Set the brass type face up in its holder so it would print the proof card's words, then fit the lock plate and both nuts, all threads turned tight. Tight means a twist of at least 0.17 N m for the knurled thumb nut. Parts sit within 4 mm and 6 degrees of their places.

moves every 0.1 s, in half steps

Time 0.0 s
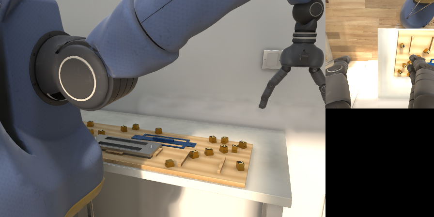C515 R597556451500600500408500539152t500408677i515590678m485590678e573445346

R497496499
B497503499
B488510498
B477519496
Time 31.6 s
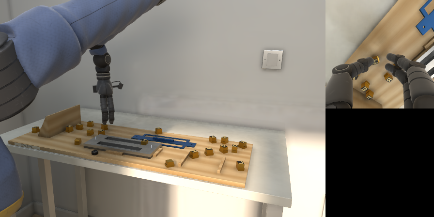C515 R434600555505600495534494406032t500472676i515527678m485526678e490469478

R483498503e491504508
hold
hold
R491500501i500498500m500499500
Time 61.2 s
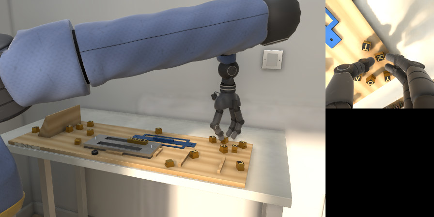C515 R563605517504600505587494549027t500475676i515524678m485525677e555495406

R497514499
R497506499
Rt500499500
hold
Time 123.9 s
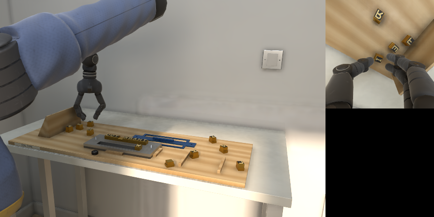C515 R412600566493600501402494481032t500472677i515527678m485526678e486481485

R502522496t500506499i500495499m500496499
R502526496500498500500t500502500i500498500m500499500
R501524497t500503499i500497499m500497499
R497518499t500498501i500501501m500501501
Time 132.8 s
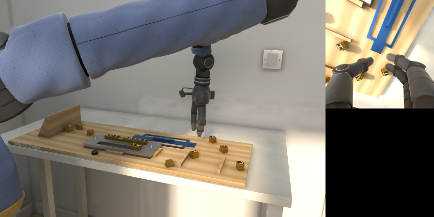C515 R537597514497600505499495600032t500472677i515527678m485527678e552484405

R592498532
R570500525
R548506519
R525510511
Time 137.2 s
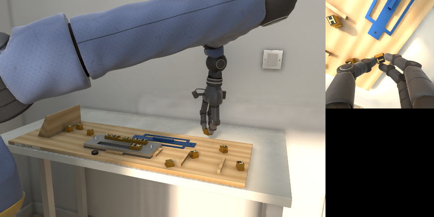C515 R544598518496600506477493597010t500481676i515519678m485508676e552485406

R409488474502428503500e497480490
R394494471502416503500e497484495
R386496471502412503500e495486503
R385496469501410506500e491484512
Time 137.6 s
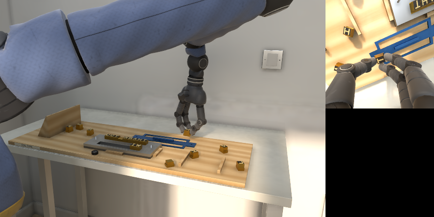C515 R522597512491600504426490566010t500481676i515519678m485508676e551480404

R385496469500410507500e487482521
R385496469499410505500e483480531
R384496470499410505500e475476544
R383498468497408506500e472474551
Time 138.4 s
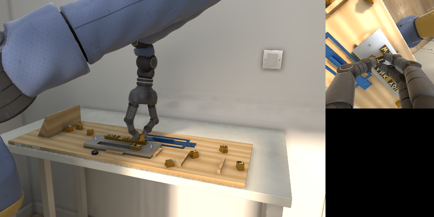C515 R477597499490599487414485452010t500481676i515519678m485508676e538467423

R426502480497444502500
R448508486497460502500
R470514492497478502500
R486514496498492501500
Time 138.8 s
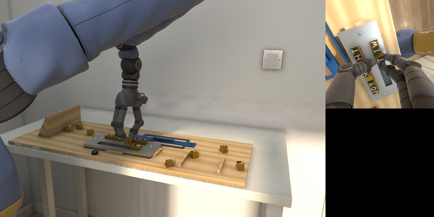C515 R466600495494598482433483427010t500481676i515519678m485508676e532464433

R495508499
R497500499
hold
hold
R498502501
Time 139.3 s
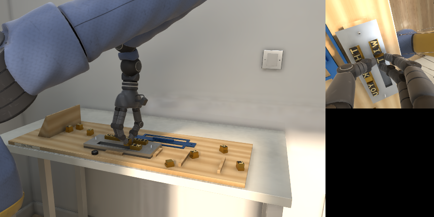C515 R465600495494598482434483427010t500481676i515519678m485508676e532465434

R500506500500502500500
R500508500
R498506501
R498502501
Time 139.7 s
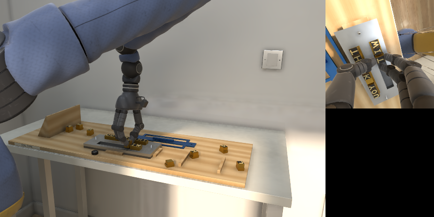C515 R466602496494598482433482428010t500481676i515519678m485508676e532467434

R498500501
R498500501505500497500
R496500498511500496500
R497500495515500494500
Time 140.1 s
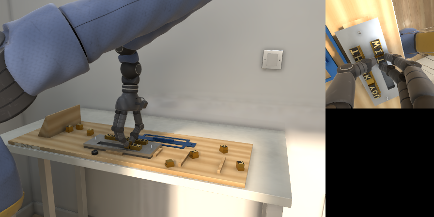C515 R466603496495599486433486427009t500482676i515519678m485508676e533467433

R496500493515500494500e511498482
R497500495510500497500e508498486
R498500497506500499500
hold
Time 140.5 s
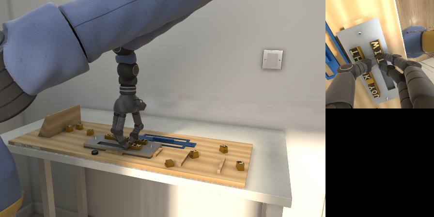C515 R466604495498600493432494427009t500482676i515519678m485508676e534466431

R499498498502500499500
hold
hold
Rt500502500i500495499
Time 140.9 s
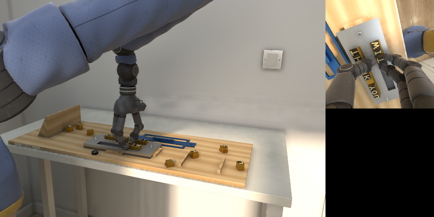C515 R466604495498600494432494427009t500482676i515519678m485508676e535466430

Rt500501500i500498500
Rt500499500i500501500m500501500
R497496499t500498500i500502500m500503500
R499488498t500496500i500503499m500504500
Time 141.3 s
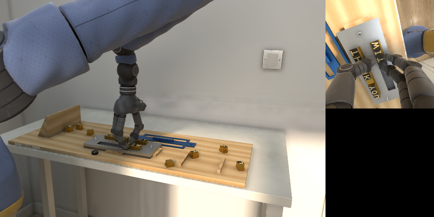C515 R466604495498600494432494427012t500480676i515521679m485509676e535466430

R502478496t500495500i500504499m500505500
R518474495t500493500i500506499m500515501
R538474490i500504500m500514501
R564484484501498502500m500511501
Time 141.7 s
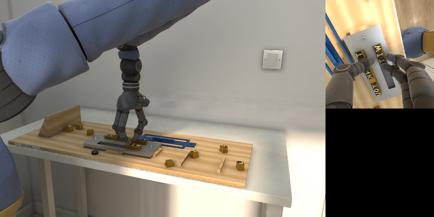C515 R471599494498600494432495427028t500473676i515526678m485521677e537465424

R586494476e555542420
R609498472501498502500e561552405
R624498468501498502500e552540398
R629496467501498502500e542528400
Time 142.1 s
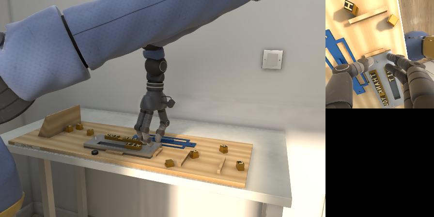C515 R490599490496600495434494426031t500472676i515527678m485526678e548473405

R624496468500496500500e533524409
R617498470502496499500e526524421
R608498475502498499500e520522431
R588498480e514518448
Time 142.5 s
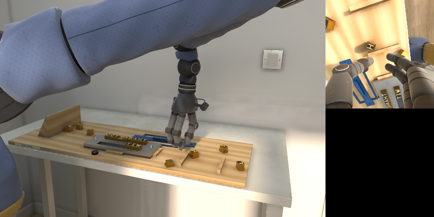C515 R519599483494600497435493424031t500472676i515527678m485526678e554477386

R563498485500498500500e509514467
R536502491
R516504496501500497500
R503504498
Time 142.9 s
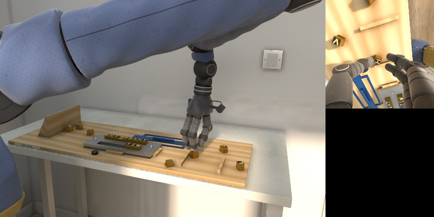C515 R529600480493600497436493423031t500472676i515527678m485526678e556480381

hold
hold
hold
R497508502i500499500
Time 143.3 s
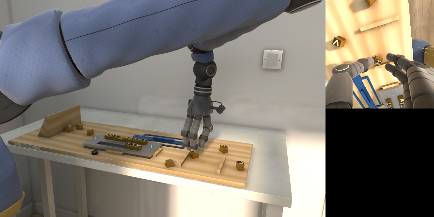C515 R529600480494600497436494424031t500472676i515527678m485526678e556480381

R497520506t500503499i500496499m500498499
R497524506t500500501i500499500m500500501
R497520502t500503500i500498500m500498500
R497516499t500500501i500500501m500500501
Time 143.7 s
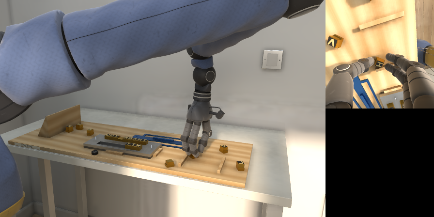C515 R529606481494600497436494424028t500474676i515524678m485525678e556482384

R498510497t500502500i500498500m500498500
R497504499t500499500i500501500m500500501
Ri500501500m500500499
Rt500499500i500501500m500501500
R497496499
Rt500504500i500496500m500497500
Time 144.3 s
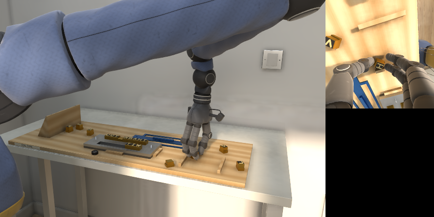C515 R529607481494600497436494424028t500474676i515525678m485524678e556483384

Ri500495500m500496500
Rt500504500i500495500m500496500
Rt500504500i500495500m500496500
Rt500504500i500495500m500496500
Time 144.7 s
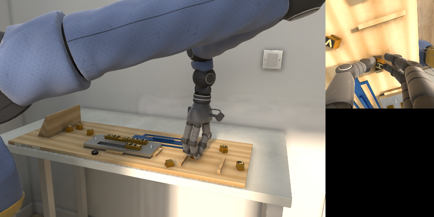C515 R529607481494600497436494424018t500479676i515519678m485520678e556483384

Rt500504500i500495500m500496500
Rt500499500i500495500m500501500
Rt500499500i500495500m500501500
Ri500495500
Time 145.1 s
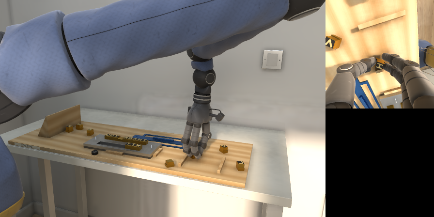C515 R529607481494600497436494424015t500479677i515513678m485520678e556483384

Ri500494500
Rt500501500i500499500m500499500
Rt500504499i500498499m500496499
Rt500506498i500498498m500495498
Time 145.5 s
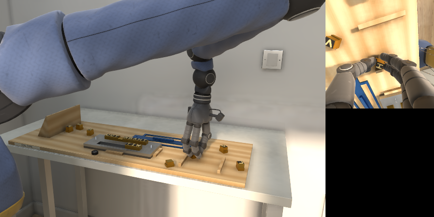C515 R529607481494600497436494424013t500479677i515509678m485520678e556483384

hold
Ri500498499
Rm500495499
hold
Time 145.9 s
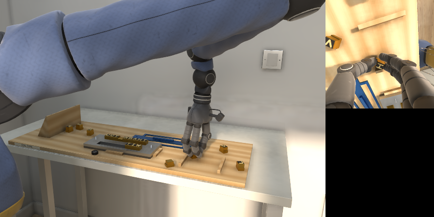C515 R529607481494600497436494424009t500481676i515507676m485519678e556483384

hold
hold
hold
R497496499
R497486499
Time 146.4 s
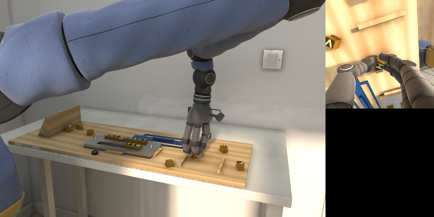C515 R529607481494600497436494424009t500481676i515507676m485519678e556483384

R496474500500502500500
R487458501500510500500e495484499
R474448503498522501500e495482499
R456456507498538501500e497490502
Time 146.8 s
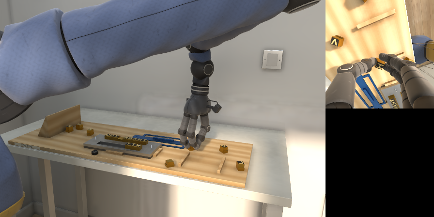C515 R527600482494600497430494429009t500481676i515507676m485519678e555479383

R441474511499554503500e498498508
R429490513499568503500
R423494514500574504500
R422498513500576504500e504516511
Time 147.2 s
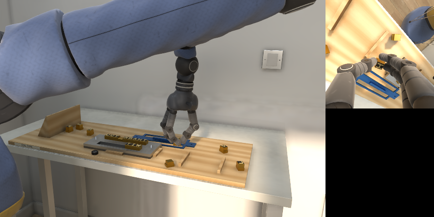C515 R513597485491600501405492468009t500481676i515507676m485519678e555480385

R422496513501576506500e503514512
R420496514503576505500e505520513
R422496513503574505500e504524516
R424498512503572505500e502516520
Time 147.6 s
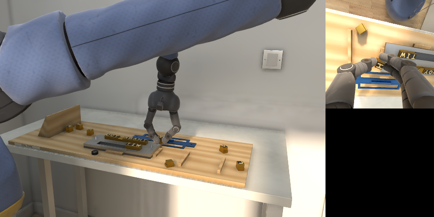C515 R495597488491599508405489530009t500481676i515507676m485519678e555482390

R425498513504572502500e498506529
R425498513504572502500e492500542
R424496512504572502500e487496549
R424496512504572502500e483490556
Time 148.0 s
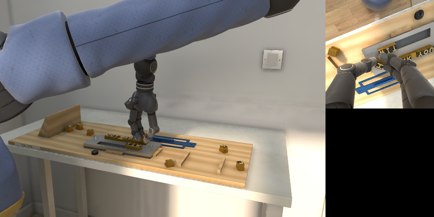C515 R481597491495599513429487569009t500481676i515507676m485519678e553481400

R425496513505570501500e476486567
R426498512505568501500e468484576
R426498512504568500500e461480585
R437500511503560501500e460482578
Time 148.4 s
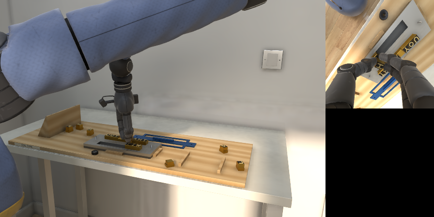C515 R464597494503598517477484596009t500481676i515507676m485519678e545476418

R449506508503546501500
R470510504503528501500
R487514501502514499500
R495510499
